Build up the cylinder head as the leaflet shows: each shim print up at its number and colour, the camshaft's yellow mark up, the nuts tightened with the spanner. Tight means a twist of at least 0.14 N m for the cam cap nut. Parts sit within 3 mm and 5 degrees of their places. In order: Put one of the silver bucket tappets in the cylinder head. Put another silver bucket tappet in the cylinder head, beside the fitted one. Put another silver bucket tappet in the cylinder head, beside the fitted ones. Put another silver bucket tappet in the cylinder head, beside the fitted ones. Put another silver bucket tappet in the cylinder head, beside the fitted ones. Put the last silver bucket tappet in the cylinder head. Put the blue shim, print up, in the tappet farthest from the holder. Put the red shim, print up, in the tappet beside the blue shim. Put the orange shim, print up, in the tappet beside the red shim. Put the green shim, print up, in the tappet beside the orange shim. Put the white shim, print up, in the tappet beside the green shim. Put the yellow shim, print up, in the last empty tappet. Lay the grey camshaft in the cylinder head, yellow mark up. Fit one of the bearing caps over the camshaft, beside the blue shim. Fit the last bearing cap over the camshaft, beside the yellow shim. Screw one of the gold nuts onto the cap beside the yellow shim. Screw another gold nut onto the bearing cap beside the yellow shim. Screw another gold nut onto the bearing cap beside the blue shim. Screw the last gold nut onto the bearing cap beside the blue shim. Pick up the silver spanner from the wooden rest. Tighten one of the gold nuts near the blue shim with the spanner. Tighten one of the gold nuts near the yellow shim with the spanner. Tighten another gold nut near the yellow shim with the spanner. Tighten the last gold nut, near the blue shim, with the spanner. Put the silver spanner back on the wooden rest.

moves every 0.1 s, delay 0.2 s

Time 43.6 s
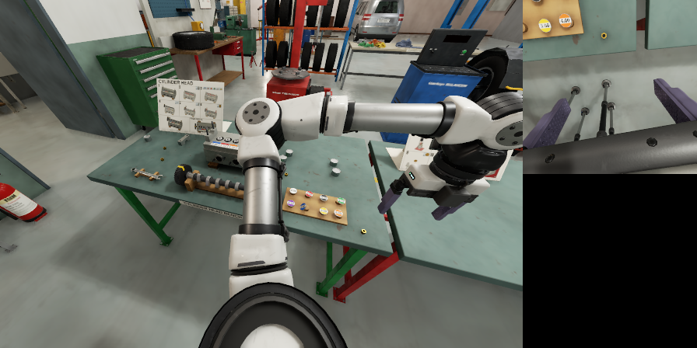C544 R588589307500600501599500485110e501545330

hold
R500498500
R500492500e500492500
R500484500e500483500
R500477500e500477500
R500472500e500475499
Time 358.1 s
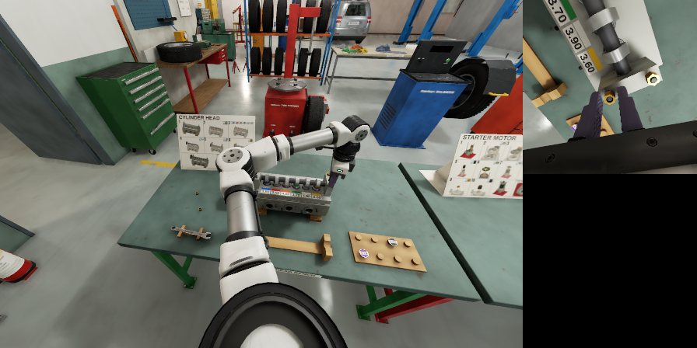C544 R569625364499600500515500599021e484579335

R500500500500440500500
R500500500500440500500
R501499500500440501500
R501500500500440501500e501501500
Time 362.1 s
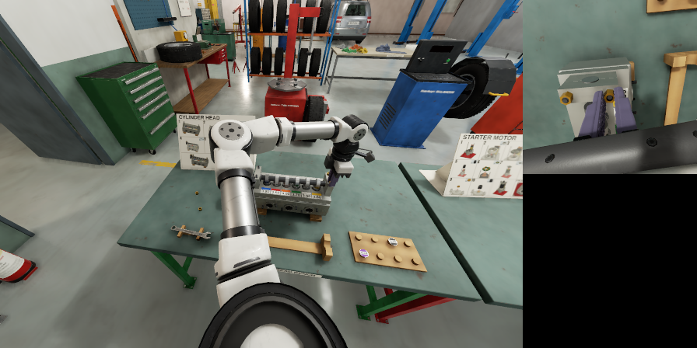C544 R569624364501600500480500402013e484558332

R500501500500561499500
R500501500500560499500
R500501500500560500500
R500501500501560500500
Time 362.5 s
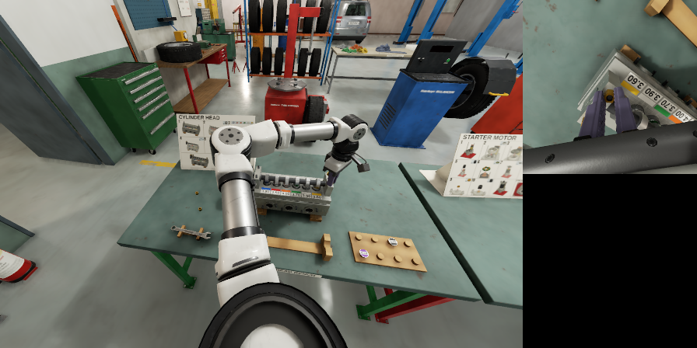C544 R569624364501600499418500443013e483561333

R500501500500560500500
R500501500500560499500
R499501500500560499500
R499501500500560500500
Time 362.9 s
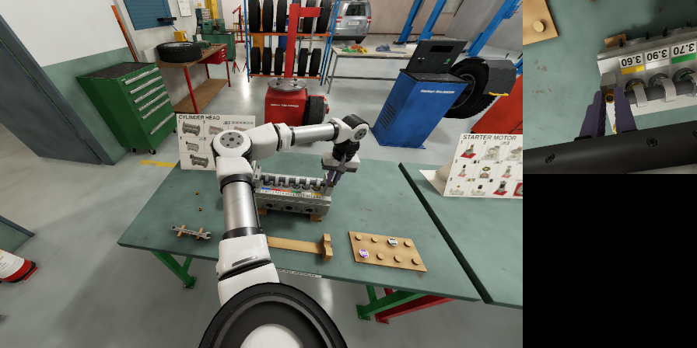C544 R569624364499600499407500536012e484565333

R499501500500559500500
R499501500500559500500
R499501500500560500500
R499501500500560500500
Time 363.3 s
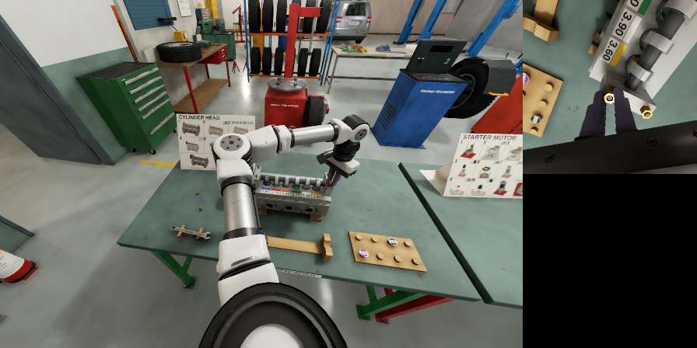C544 R569624364499600500466500594012e484567334

R499501500500560500500
R499501501500560500500
R499501501500560500500
R499501501500560500500
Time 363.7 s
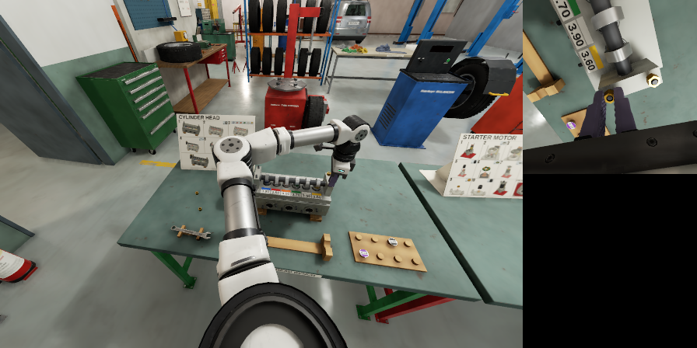C544 R569624364499600501540500592012e484569334

R499501501500560500500
R499501501500560500500
R500501501500559500500
R500501501500559499500
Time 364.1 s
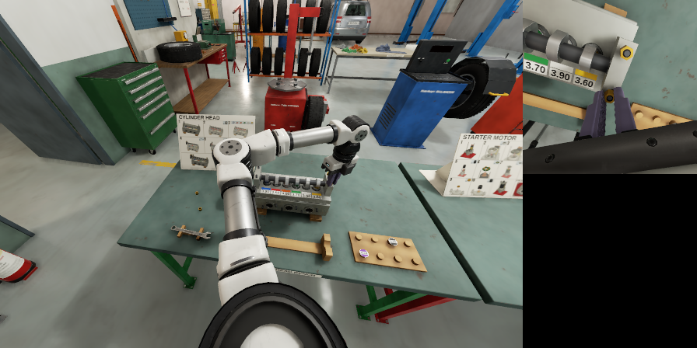C544 R569624364500600501598500519012e483571334

R500501501500560499500
R500501501500560500500
R500501501500560500500
R500501501500556499500
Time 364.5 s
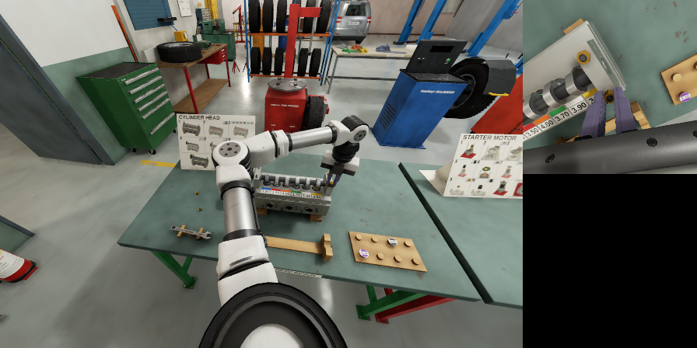C544 R569624364501600501578500438012e483572334

R500501501500536499500
hold
R500501501500502500500
hold
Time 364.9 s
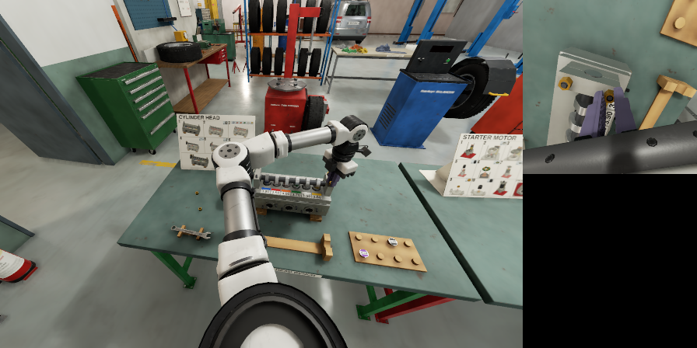C544 R569624364501600500536500407012e483573334

hold
R500501501500499500510
R500501501500499500509
hold
hold
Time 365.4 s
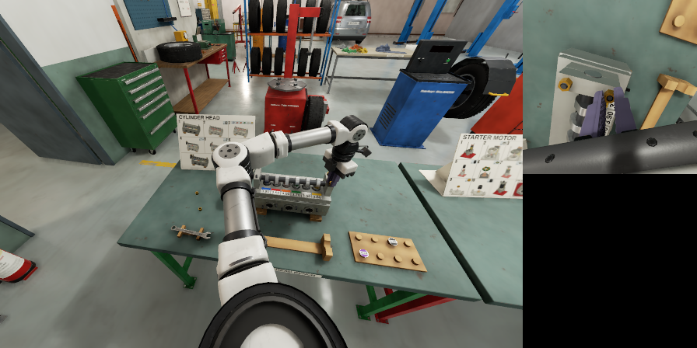C544 R569624364501600500535500406012e483573334

R501500499500496500500
R501500499500476500500e500501500
R500500500500454501500
R499500500500443501500
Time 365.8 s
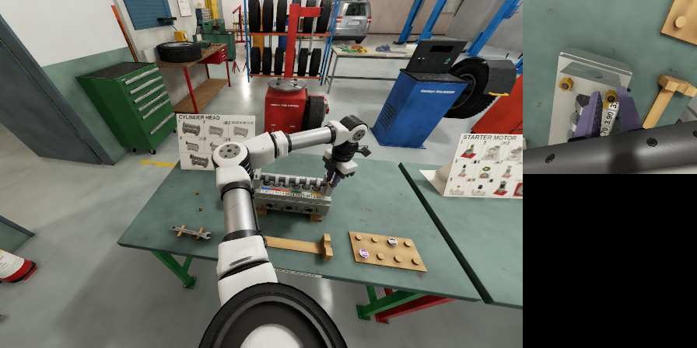C544 R569625364501600500538500407021e483573334

R500499500500441500500e500498500
R500499500500440500500
R500500500500440501500
R500500500500440501500
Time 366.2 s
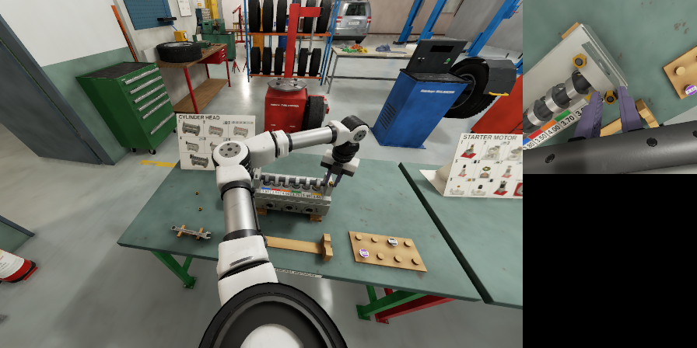C544 R569625364501600501590500456021e483573334

R500500500500440500500
R499500500500440500500
R499500500500440500500e500500500
R500500500500440500500
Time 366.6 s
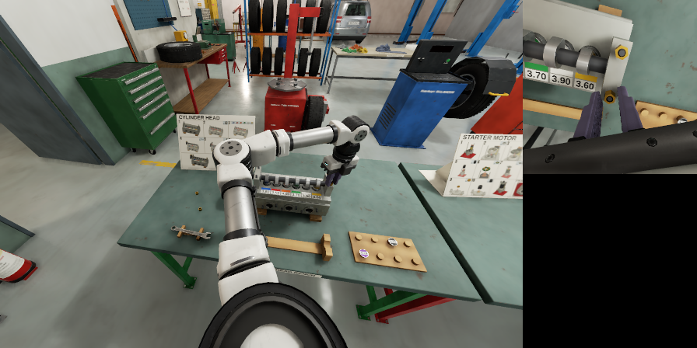C544 R569625364499600501592500540021e483571334

R501500500500440500500
R500500500500440501500
R500500500500440501500
R500500500500440500500
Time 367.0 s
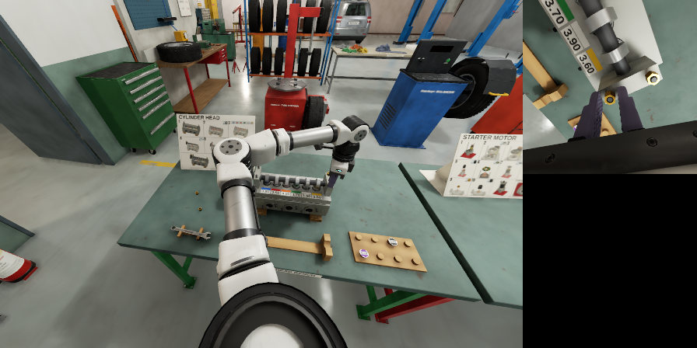C544 R569625364499600500518500598021e484569334

R500500500500440500500
R500500500500440500500
R500500500500440500500
R500500500500440501500e499497499
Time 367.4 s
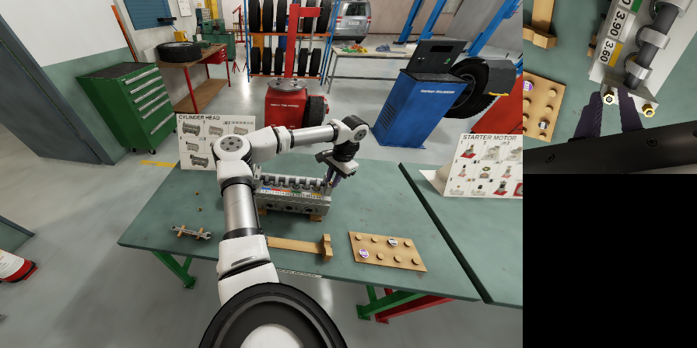C544 R569625364499600499437500578021e484567334

R500500500500440501500
R501500500500440500500
R500500500500440500500
R500499500500440500500
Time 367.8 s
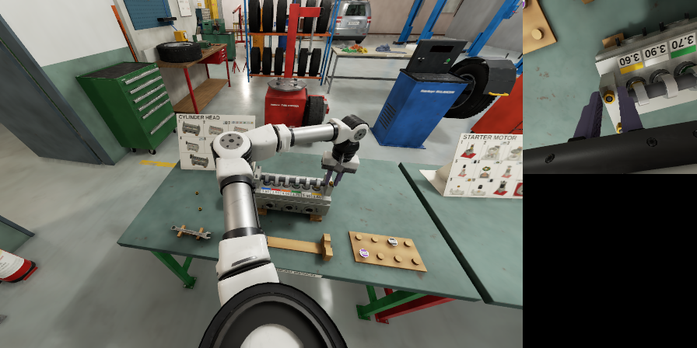C544 R569624364500600499401500513021e484565333

R500500500500440500500
R500500500500440501500
R500500500500440501500e501493499
R500500500500440500500
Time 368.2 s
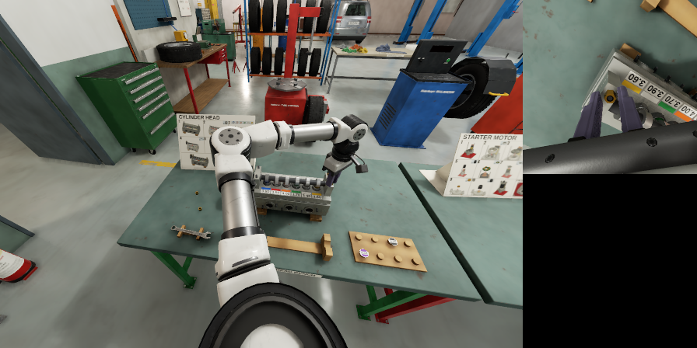C544 R569624364501600500433500426021e483560332

R500500500500444500500
R500499500500464500500
R500500500500486500500
hold
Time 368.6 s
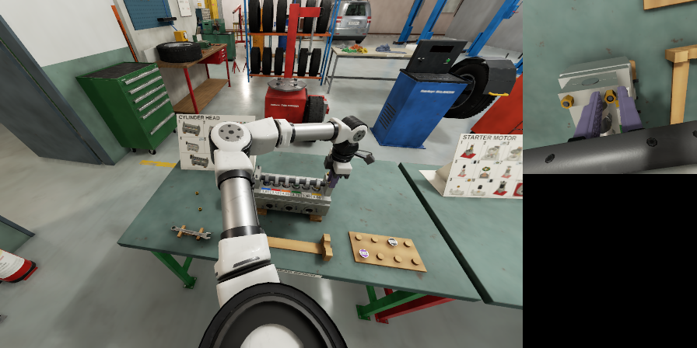C544 R569625364501600500501500400021e484558332

hold
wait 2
R500500500500500500479
hold
hold
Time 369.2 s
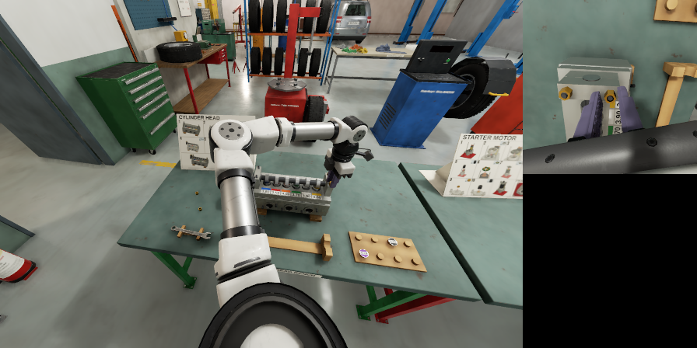C544 R569625364501600501513500401021e484557332

hold
hold
hold
R500500501500513500500
R500500501500536500500
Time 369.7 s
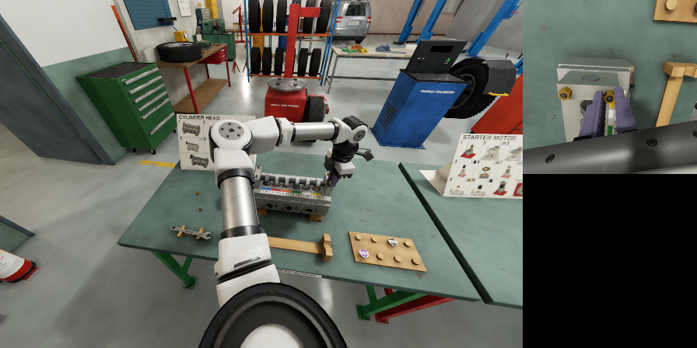C544 R569625364501600500513500401013e484557332

R500500501500553500500
R500500500500559500500
R500500500500560499500
R500500500500560499500
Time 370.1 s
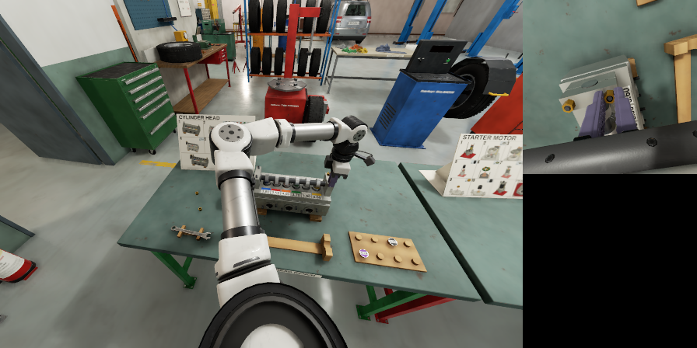C544 R569625364501600500460500408013e483560332

R500500500500560499500
R500500500500560500500
R500500500500560500500
R500500500500560500500
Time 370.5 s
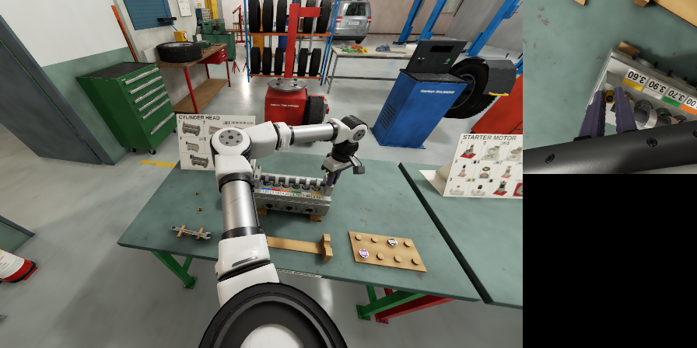C544 R569625364501600499404500471013e483564333

R499500500500560499500
R499500500500560499500
R499500500500560499500
R499500500500560500500
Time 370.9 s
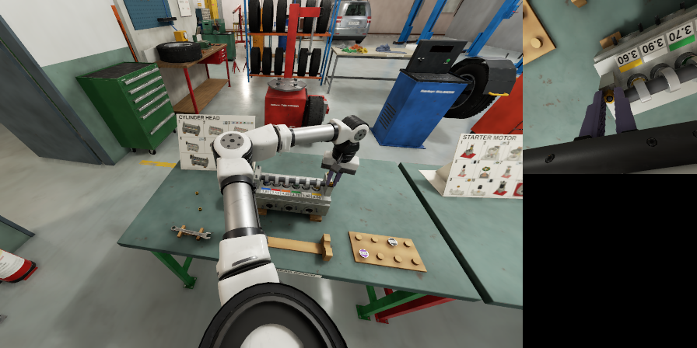C544 R569625364500600499416500554012e484566334

R499500500500560500500
R499500500500560500500
R499500500500560500500
R499500501500560500500
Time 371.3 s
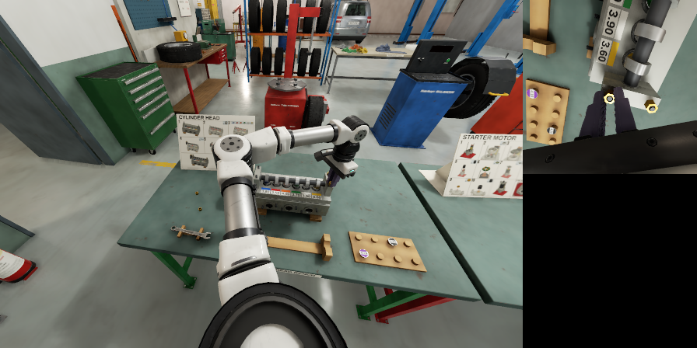C544 R569625364499600500486500599012e484569334

R499500501500560500500
R499500501500560499500e497508500
R499500501500560499500
R499500501500560500500
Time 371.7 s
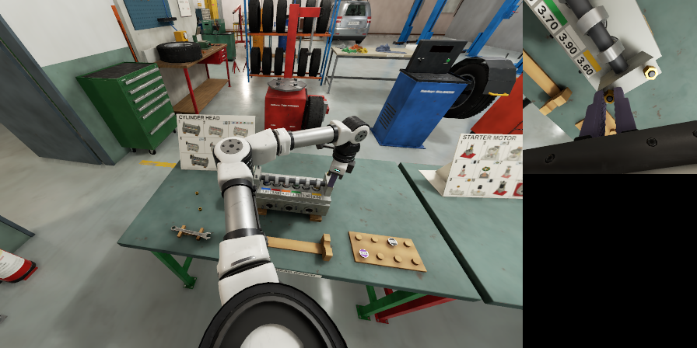C544 R569625364499600501567500575012e483571334

R499500501501560500500
R500500501501560500500
R500500501500560499500
R500500501500560499500
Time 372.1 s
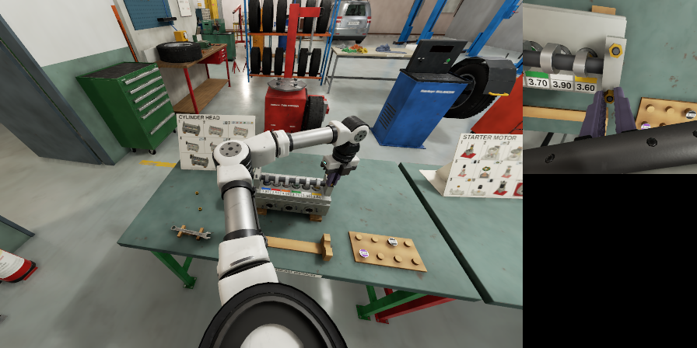C544 R569625364500600501600500508012e483572334

R500500501500557499500
R500500501501553500500
R500500501501546499500e501513501
R500500501500529499500e501516501
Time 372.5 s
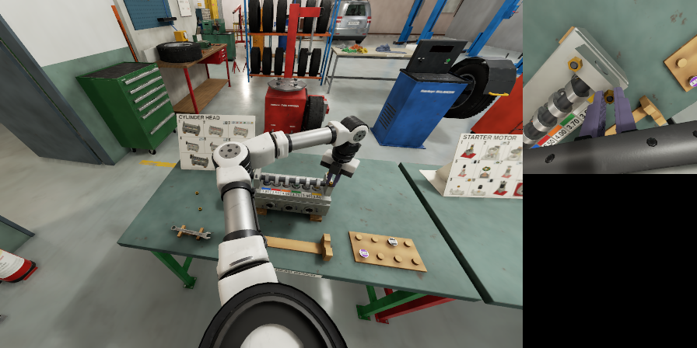C544 R569625364501600500565500424012e483573334

hold
hold
hold
R500500501501500500510
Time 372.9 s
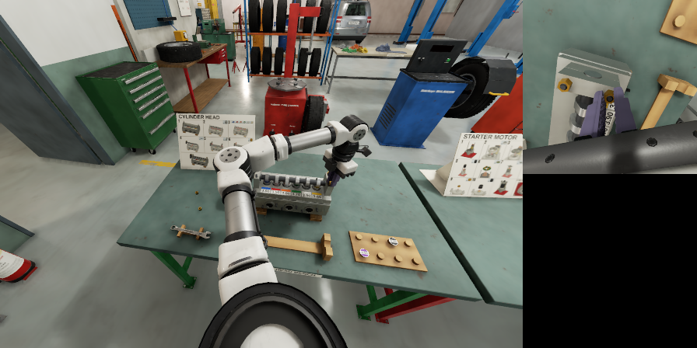C544 R569624364501600500535500406012e483577334

R500500501501500500509
hold
R500500501500499500500
R500500500500495500500
